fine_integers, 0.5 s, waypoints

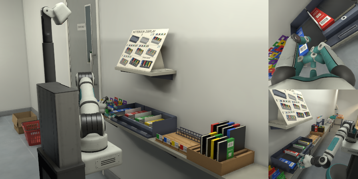R 518 604 89, 92 -11 -39, -39 5 -92, 41, tips 0 -25 147, -15 4 117, 18 25 146, -18 25 146, 20 7 90. Base. Camera -465 -1173 637, 54 82 -19, 84 -55 -2
51812,60441,8938,-14208,15989,-10593,4129,0,-2466,14687,-1458,429,11677,1783,2527,14629,-1753,2478,14648,2008,735,9042,0,0,0

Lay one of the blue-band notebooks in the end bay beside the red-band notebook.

56396,60230,9091,-14195,16089,-10673,4144,0,-2485,14691,-1760,530,11219,1825,2572,14630,-1891,2403,14692,2015,657,9369,1,-1,1
